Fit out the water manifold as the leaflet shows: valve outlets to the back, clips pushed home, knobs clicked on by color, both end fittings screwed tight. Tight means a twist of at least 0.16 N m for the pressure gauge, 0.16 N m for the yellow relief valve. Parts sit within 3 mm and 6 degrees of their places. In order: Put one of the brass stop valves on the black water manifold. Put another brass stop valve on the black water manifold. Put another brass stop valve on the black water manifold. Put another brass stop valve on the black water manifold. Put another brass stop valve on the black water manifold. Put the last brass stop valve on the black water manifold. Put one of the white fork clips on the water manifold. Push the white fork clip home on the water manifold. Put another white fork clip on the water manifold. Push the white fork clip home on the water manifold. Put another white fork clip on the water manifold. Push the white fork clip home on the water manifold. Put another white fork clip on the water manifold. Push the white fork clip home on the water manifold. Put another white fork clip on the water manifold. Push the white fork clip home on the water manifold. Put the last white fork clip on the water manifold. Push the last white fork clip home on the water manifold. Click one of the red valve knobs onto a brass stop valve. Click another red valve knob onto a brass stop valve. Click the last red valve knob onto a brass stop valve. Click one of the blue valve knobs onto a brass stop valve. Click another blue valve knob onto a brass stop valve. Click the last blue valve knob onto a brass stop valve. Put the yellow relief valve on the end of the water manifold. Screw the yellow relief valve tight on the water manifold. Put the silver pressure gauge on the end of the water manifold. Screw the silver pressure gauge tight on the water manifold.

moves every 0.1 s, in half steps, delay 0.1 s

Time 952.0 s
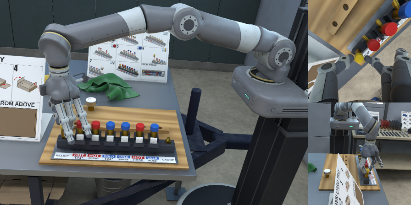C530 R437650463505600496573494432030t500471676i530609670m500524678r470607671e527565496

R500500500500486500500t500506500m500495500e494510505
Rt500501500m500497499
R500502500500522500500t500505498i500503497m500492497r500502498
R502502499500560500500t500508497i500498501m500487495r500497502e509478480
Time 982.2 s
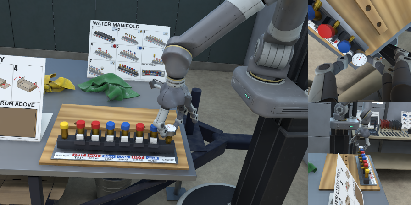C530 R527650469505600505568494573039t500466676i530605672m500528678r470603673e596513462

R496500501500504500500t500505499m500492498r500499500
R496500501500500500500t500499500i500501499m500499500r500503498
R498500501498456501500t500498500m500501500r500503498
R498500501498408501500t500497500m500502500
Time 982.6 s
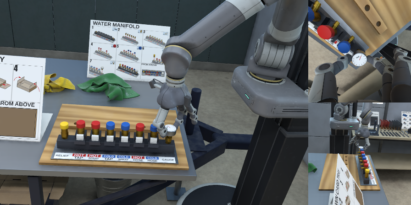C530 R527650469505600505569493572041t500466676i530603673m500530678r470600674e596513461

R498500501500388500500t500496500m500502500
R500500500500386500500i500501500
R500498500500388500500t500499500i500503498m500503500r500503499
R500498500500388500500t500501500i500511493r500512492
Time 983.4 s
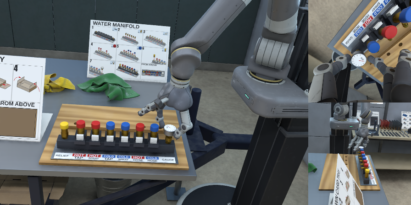C530 R527650469495600505424493565047t500463676i530618663m500533678r470618663e590504481

R501500502500494500500m500496500
R500500500500508500500t500501500m500499500
R500500500500550500500t500505499i500499501m500495498r500498502
R500502500500592500500t500509499i500495504m500489497r500493506
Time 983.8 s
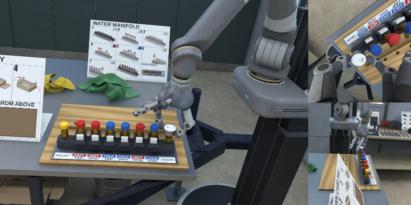C530 R527649469495600504417494556043t500463676i530625657m500529678r470625657e590503482

R500502500500610500500t500511498i500491508m500486496e517518451
R500500500500612500500r500492506
R500500500501612502500t500510498i500492506m500486496r500492506
R498500501501612502500i500492506m500485496r500492506
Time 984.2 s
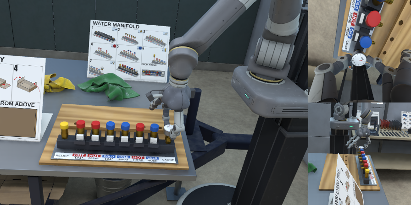C530 R527650469499600506481494598040t500465676i530618663m500528678r470618663e593507473

R497500500500612500500i500492506r500492505
R497500500500606500500t500507498i500495503m500489497r500495503
R497500500500568500500t500502499i500501499m500496499r500501499
R498500501500520500500t500499500i500505496m500500499r500506496
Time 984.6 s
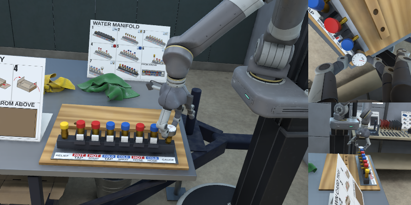C530 R527650469504600505561494579040t500466676i530610669m500529678r470608669e596512463

R498500501500460500500t500497500i500503498m500501500
R498500501500408500500t500496500i500503498m500502500r500503498
R500500500500388500500t500497500i500503498
R500500500500386500500i500505496
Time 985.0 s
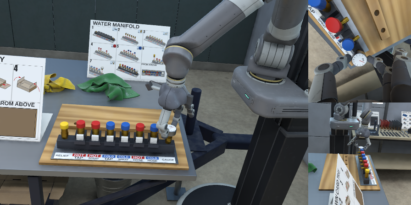C530 R527650469503600506541494591044t500464676i530607671m500531678r470613666e595511466

R500500500500388500500t500501500i500509493m500502500r500503498
R500498500498388501500t500501500i500509493m500503500r500507495
R501498502498388501500r500509494
R501500502500396500500t500503500i500515488m500496500r500508493
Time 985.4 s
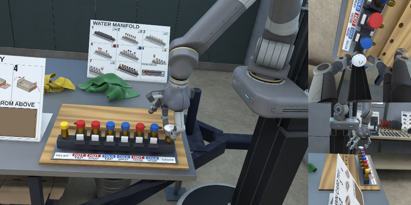C530 R527650469497600505456494590047t500463676i530610669m500533678r470616664e592505476

R500500500500432500500t500504500
R500500500500472500500t500499500r500502498
Rt500499500m500495500
R498500501500508500500m500495500
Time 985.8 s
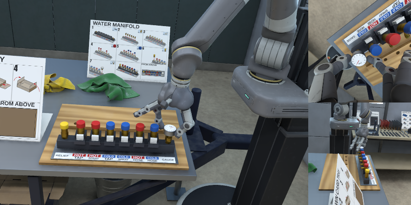C530 R527650469495600503416494554043t500464676i530623658m500530678r470620661e590503482

R500500500499548498500t500503500m500497499
R502500499499592498500t500508499i500497503m500493498r500500499
R502500499500610500500t500511498i500492507m500487496r500496504
R500500500502612499500i500491508m500486496r500493506e518522445
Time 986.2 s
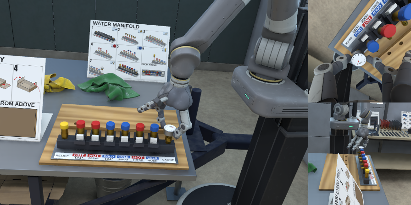C530 R527650469497600504441494581041t500464676i530624657m500528678r470621660e591504479

R500500500502614499500t500510497i500491507m500485495r500493505
R500500500501612502500i500491507r500493505
R500500500501612502500t500510498i500492505r500493505
R500500500500604500500t500507499i500495503m500488497
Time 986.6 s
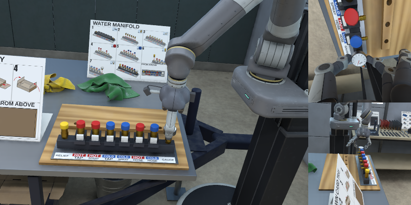C530 R527650469502600506524494597040t500466675i530614666m500528678r470612667e594509467

R499500498500568500500t500502500i500502499m500496499r500501500
R498500501500520500500t500499500i500506496m500501500r500504497
R498500501500458500500t500497500m500501500
R500500500500410500500t500496500m500502500r500503497
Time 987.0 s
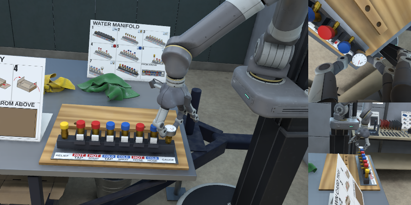C530 R527650469504600504569494573042t500465676i530612667m500530678r470610669e596513461

R500500500500390500500r500505497
R500500500500386500500t500499500r500503498
R500500500500386500500t500501500i500503498m500503500r500505496
R500498500500388500500i500506495r500507494
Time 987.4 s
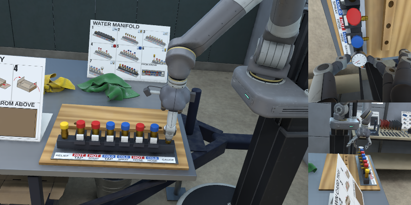C530 R527650469500600506498494600047t500462676i530614666m500532678r470612667e593508470

R500498500500388500500i500507494r500509492
R501500502500396500500t500504500i500507494m500495500r500512490
R500500500499432498500t500505500
R500498500499472498500t500500501m500494500
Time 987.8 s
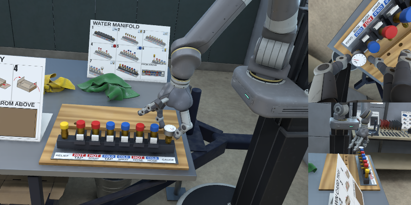C530 R527650469495600505424493564047t500463676i530619662m500534678r470616664e590504480

Rt500499500m500494500
R500500503500508500500t500503499m500496499
R500500503500550500500t500508498i500498502m500492497r500501499
R500500500500592500500t500512497i500493506m500487495r500497503
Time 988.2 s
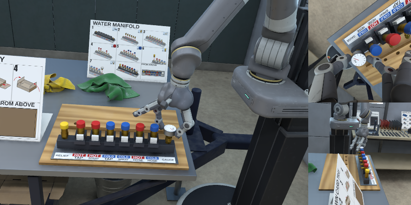C530 R527650469495600504417494556042t500463676i530624657m500529679r470621660e589503482

R500500497500610500500t500512497i500490508m500487496r500493506
R499500498501612502500t500512497i500491507m500486496r500492506
R498500501501612502500i500492506r500492506e519524447
R497500500500612500500i500492505r500493505
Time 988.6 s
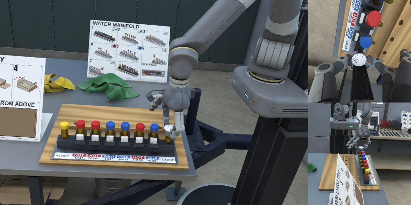C530 R527650469499600506480494598039t500465676i530615665m500528678r470615665e592507473

R497500500500612500500t500510498i500492505r500494504
R497500500500604500500i500492505
R497500500501564502500i500492505r500497502
R497500500501522502500i500493504r500497502
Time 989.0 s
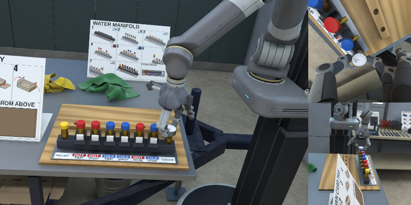C530 R527650469504600505560494580039t500466676i530606671m500529678r470607670e595512463

hold
hold
R498500501500502500500t500507498m500488497r500500499
R498500501500498500500t500502499m500496499r500501500
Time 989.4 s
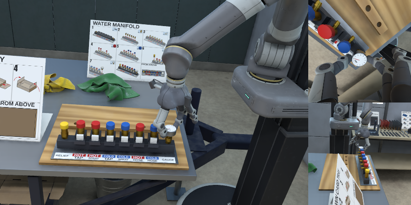C530 R527650469504600505568494573039t500466676i530600674m500529678r470605672e596513461

R498500501500456500500t500499500i500501500m500501500
R498500501500410500500t500498500m500502500
R498500501499390498500t500497500m500503500
R500500500499386498500t500497500
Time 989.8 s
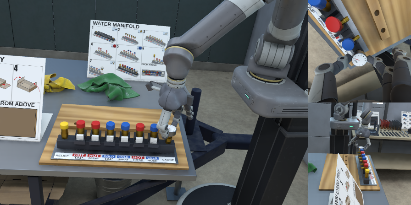C530 R527650469503600506541493591043t500465676i530601674m500531678r470606671e595511465

R500498500498386501500
R500498500498388501500
R500498500500388500500t500501500i500510493m500502500r500509494
R500500500500396500500t500504500i500524482m500495500r500519485
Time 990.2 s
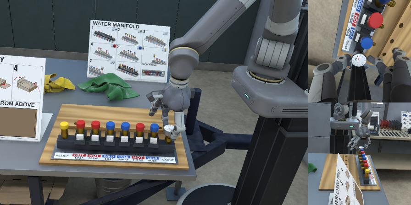C530 R527650469497600505456494590048t500462676i530601674m500533678r470606672e592505476

R500500500500434500500t500505500
R501500502500472500500t500500501
R501500502t500499500m500495500
R498500501499508498500t500503499i500501499m500496499
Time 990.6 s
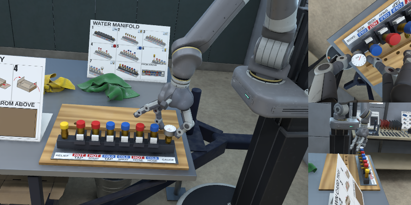C530 R527650469495600504416494554042t500464676i530623658m500530678r470620661e590503482

R500500500499548498500t500507498i500497503m500491497r500502498
R500500500500592500500t500511497i500493506m500486495r500497502
R500500500501610502500t500511497i500492506r500494505
R500500500500614500500t500511498i500492506m500486496r500493505e519522447
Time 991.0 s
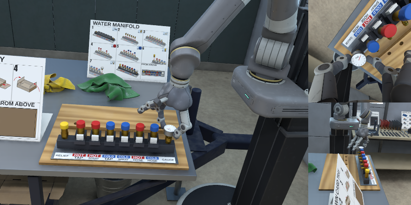C530 R527650469497600505441494580040t500464676i530622659m500528678r470618663e591504478

R500500500500614500500i500492506r500495503
R499500498500612500500i500492505r500496503
R499500498500612500500i500492505r500494504
R500500500500604500500t500507498i500495503m500489497
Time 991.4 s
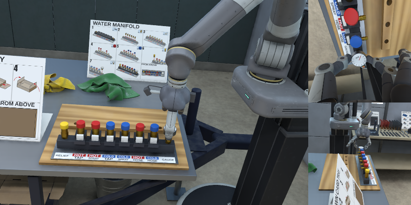C530 R527650469502600506524494597039t500466676i530612667m500528678r470610669e594510467

R497500500500568500500t500502499i500502499m500496499r500499500
R497500500500520500500t500499500i500505497m500501500r500504497
R498500501500458500500t500497500m500501500
R500500500500408500500t500496500m500502500r500503498
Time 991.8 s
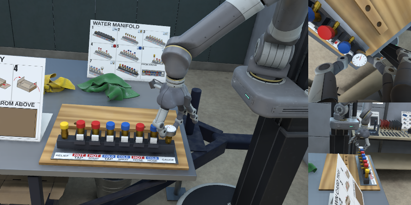C530 R527650469504600504569494572042t500466676i530610668m500530678r470607670e596513461

R500500500500390500500t500496500
R501498502500386500500t500498500
R500498500500386500500t500501500i500503498m500503499r500504498
R500500500500388500500t500501500i500508495r500509494
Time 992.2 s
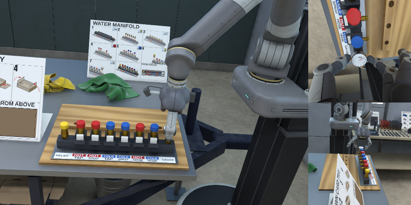C530 R527650469500600506498494600047t500462676i530612666m500532678r470610669e593508470

R500500500500388500500i500509493m500502500r500511492
R500500500500396500500t500504500i500509493m500496500r500511491
R500498500500434500500
R501498502500472500500t500501500
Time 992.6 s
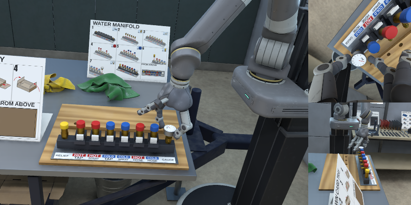C530 R527650469495600504424494564048t500463676i530620662m500534678r470621661e590504480

R501500502499492498500t500499500m500496500
R500500503499508498500m500496500
R498500501500550500500t500502500m500499500
R500500500500592500500t500507499i500498501m500495499r500498502
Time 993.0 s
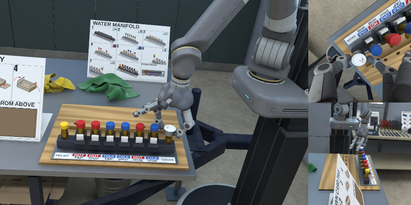C530 R527650469495600503417494556043t500463676i530624657m500529678r470625657e589503482

R502500499500610500500t500510498i500494505m500489497r500494505
R500500500500612500500t500510498i500493506m500486496r500490508
R500502500501612502500t500510498i500492506m500484496
R500502500501612502500i500492506r500492506e518528445
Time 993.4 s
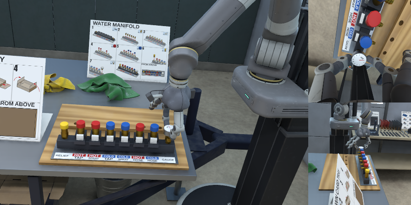C530 R527650469499600506481494598040t500465676i530620661m500528678r470619662e592507473

R500500500500612500500t500510498i500492506r500492505
R497500500500606500500t500508499i500495503m500489497r500495504
R497502500500568500500t500502500i500501499m500496499r500502499
R498500501500520500500t500499500i500505497m500500499r500505496
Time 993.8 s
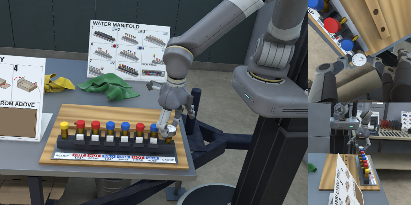C530 R527650469504600505561494579039t500466676i530611668m500529678r470610668e596512463

R498500501500460500500t500497500m500501500
R498502501500410500500t500496500m500502500
R500500500500388500500r500502499
R500500500500384500500
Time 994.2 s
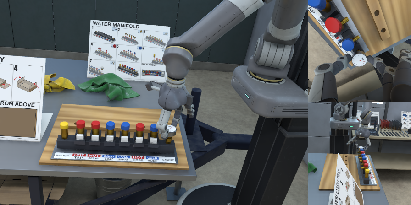C530 R527650469503600505542494591044t500464676i530616665m500531678r470614665e595511465

R500500500500388500500t500501500i500503498m500503500r500503498
R500498500500388500500t500501500i500506495r500505496
R500498500500388500500i500506495r500507494
R501500502500396500500t500504500i500507494m500495500r500507494
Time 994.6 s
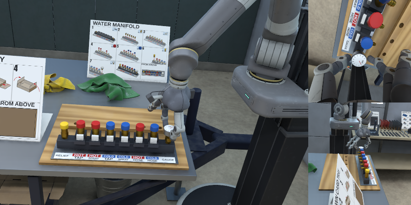C530 R527650469498600506456494590048t500463676i530618663m500534678r470618663e591506475

R500500500500432500500t500502500
R500498500500472500500t500501500
Rm500495500
R501500502499508498500m500499500
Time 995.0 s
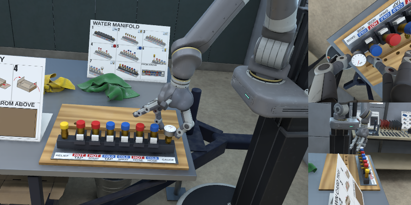C530 R527650469495600504416493554043t500463676i530624657m500530678r470624657e589503482

R500500503499550498500t500505499i500499500m500494498r500499501
R501502502500592500500t500509498i500496504m500489496r500495504
R500500497501610502500t500512497i500493506m500485495r500493506
R499500498500614500500i500492506r500493506
